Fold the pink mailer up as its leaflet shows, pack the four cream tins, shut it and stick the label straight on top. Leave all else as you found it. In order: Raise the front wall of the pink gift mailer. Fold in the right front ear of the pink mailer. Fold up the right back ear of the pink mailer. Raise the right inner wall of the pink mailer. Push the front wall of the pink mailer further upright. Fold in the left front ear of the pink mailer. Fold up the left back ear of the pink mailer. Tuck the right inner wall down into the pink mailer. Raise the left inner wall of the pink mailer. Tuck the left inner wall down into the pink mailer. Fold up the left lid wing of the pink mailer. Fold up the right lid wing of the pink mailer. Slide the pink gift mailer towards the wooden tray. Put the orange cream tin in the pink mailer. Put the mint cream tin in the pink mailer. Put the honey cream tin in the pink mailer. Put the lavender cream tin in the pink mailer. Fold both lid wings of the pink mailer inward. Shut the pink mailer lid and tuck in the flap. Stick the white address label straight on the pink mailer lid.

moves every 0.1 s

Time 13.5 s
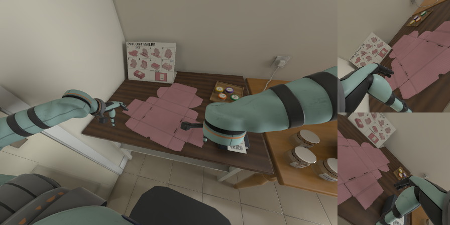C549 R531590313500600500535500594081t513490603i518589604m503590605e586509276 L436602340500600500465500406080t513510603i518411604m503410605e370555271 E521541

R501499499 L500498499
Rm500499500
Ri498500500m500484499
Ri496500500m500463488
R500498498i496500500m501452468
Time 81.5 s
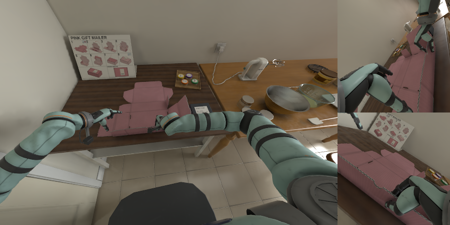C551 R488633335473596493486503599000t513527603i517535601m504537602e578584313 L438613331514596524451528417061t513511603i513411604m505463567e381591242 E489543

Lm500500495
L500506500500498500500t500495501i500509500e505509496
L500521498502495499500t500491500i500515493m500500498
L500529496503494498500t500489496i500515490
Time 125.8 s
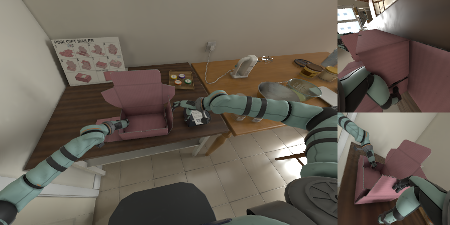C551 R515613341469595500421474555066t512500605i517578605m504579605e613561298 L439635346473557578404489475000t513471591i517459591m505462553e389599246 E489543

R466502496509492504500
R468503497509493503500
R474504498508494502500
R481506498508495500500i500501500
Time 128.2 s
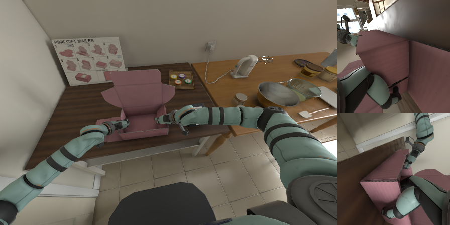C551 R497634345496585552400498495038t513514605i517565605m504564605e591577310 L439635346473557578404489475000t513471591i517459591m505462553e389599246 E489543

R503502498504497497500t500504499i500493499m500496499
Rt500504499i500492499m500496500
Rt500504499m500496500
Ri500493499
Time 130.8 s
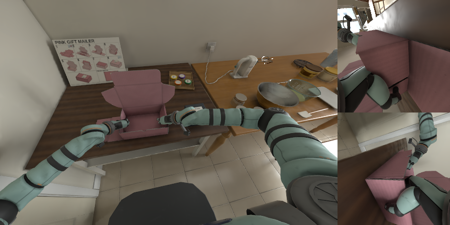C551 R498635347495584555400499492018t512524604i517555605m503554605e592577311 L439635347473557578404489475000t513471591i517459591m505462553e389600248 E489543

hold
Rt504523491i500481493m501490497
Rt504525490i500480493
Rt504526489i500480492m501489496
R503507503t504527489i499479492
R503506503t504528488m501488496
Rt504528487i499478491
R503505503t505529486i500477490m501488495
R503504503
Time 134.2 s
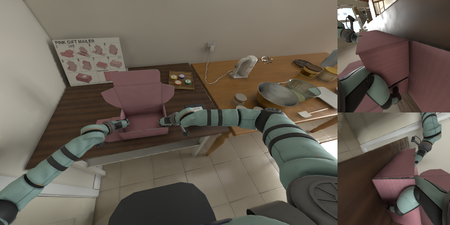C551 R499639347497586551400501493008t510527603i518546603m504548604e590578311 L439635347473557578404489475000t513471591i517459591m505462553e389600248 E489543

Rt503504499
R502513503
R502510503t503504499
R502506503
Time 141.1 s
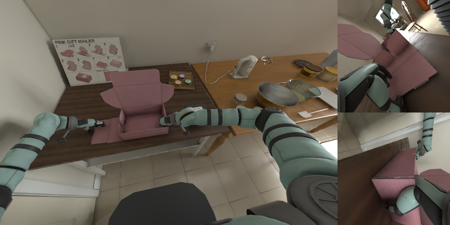C551 R499639347496585552400501491008t512526603i518547603m504547604e590578311 L405643337517597515411522459030t512490591i513432591m505464562e387593254 E489543

L504497501501500497500
L503493501502500496500
L503490500502500495500t503497499
L504489500502500494500t502497499
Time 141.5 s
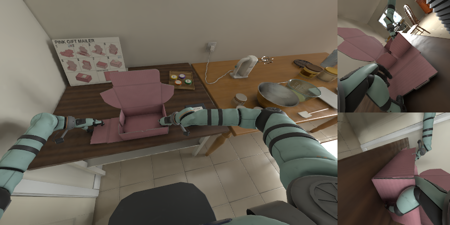C551 R499639347496585552400501491008t513526603i518547603m504547604e591577311 L406640337523596518413528460030t513491591i513432591m505464562e387593252 E489543

L504490501502500494500
L505490501503500494500
L506489501503500493500t502497498
L506491501502500494500t502497498
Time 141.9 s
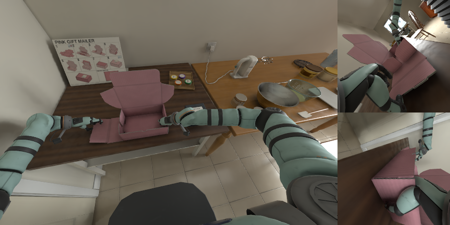C551 R499639347496585552400501491008t512526603i518547603m504547604e591578311 L407636337531593521416537461029t513489591i513432591m505464562e386594252 E489543

hold
hold
Lt502498499
hold
L505498502501499498500t502499499
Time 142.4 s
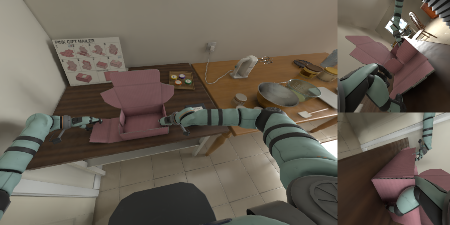C551 R499639347496585552400501491009t512526603i518547603m504547604e591577311 L407635337532592522416539462028t513488590i513432591m505464562e386594251 E489543

L506494501502499496500
L509490501502500495500
L512488502502500494500
L516487503502500495500t502500500
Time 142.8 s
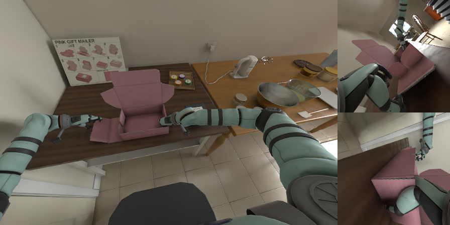C551 R499639347496585552400501491009t512525603i518547603m504547604e591577311 L409630337538589525419546463028t513488590i513432591m505464562e386594250 E489543

L521486504501500496500
L523488505500500498500
L519493504499500501500
L512494503499499503500t500501500
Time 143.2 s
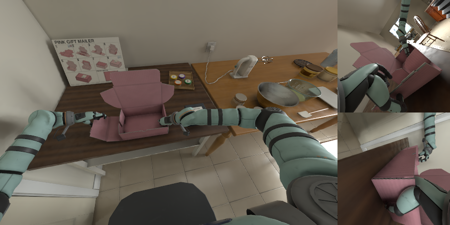C551 R498639347496585552400501491009t512526603i518547603m504547604e590577311 L417626338538589525419545462028t515489590i513432591m505464562e386594250 E489543

L509495502499499502500
L500496501498500504500
L487496498496500507500
L478499497496500508500t499500500
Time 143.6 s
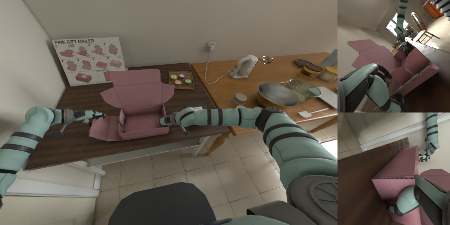C551 R498639347496585552400501491009t512526603i518547603m504547604e590577311 L414624338531593521416537460029t514489591i513432591m505464562e384592250 E489543

L476506496497500508500
L479516496497500507500
L481526497497500505500
L487524498498500503500
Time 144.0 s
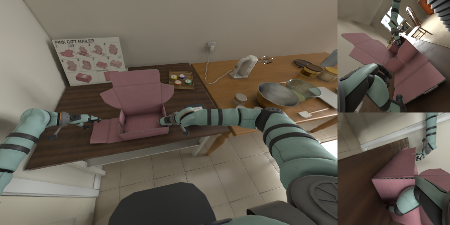C551 R499639347496585552400501491009t512526603i518547603m504547604e590577311 L404633336523596518413528459029t513489591i513432591m505464562e383590251 E489543

L495512499
hold
hold
hold
L501509500499500502500
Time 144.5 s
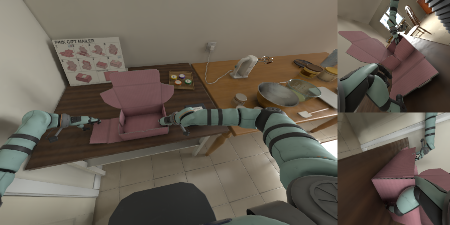C551 R499639347496585552400501491008t512526603i518547603m504547604e590577311 L404635336522596517413527459029t513489591i513432591m505464562e384591251 E489543

L501518500498500504500
L502516500498500504500
L504511501
L508506502
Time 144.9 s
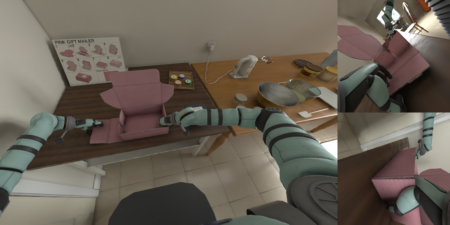C551 R499639347496585552400501491008t512526603i518547603m504547604e590577311 L405642336518597515412523459029t513489591i513432591m505464562e386593252 E489543

L511501502500500501500
L514498503
L515496504
L515485503
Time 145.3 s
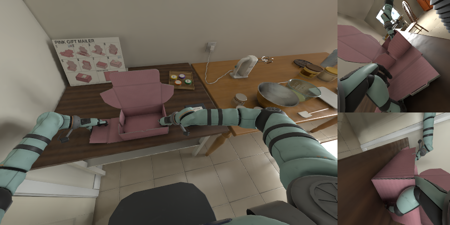C551 R499639347496585552400501491009t512526603i518547603m504547604e590577311 L410641337517597515412522459030t513490591i513432591m505464562e387594252 E489543

L516472503
L521467505
L526468506
L528470506499500500500
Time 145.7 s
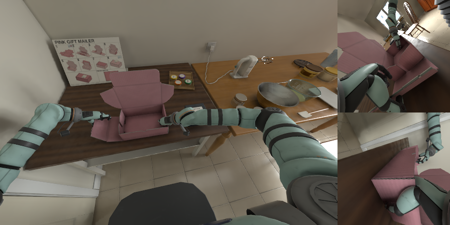C551 R499639347496585552400501491009t512526603i518547603m504547604e590577311 L419627339517597515412522459030t513490591i513432591m505464562e384590253 E489543

L529471506499500501500t500499500
L530472507499500502500
L531475507499500502500
L533479507499500502500t501499499
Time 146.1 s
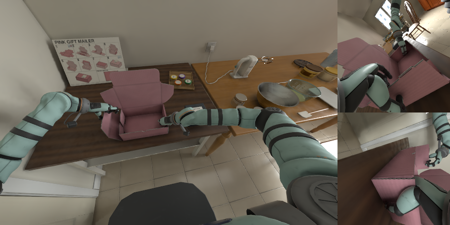C551 R499639347496585552400501491009t512526603i518547603m504547604e590577311 L433616341513598514411518458029t513490591i513432591m505464562e384585259 E489543

L536484508
L538490508499500501500
L538494508499500502500
L533499507
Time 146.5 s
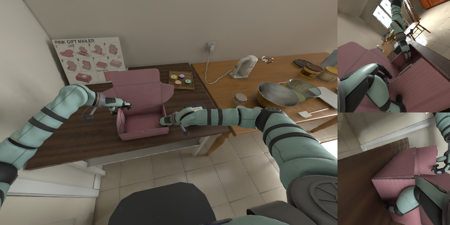C551 R499639347496585552400501491009t512526603i518547603m504547604e590577311 L448612345510599512410515458030t513490591i513432591m505463563e389583267 E489543

L527501506499500501500
L520503504t501497499
L511502502
L493497499
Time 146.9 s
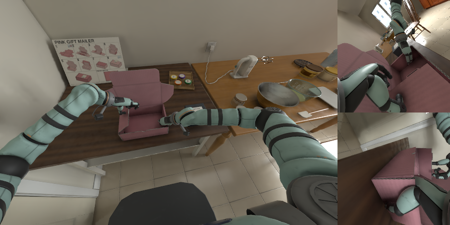C551 R498639347496585552400501491008t512526603i518547603m504547604e590577311 L455613346510599511410514458028t513489590i513432591m505463562e393584272 E489543

L477492496
L463489493
L456489492
L458492493t500501500
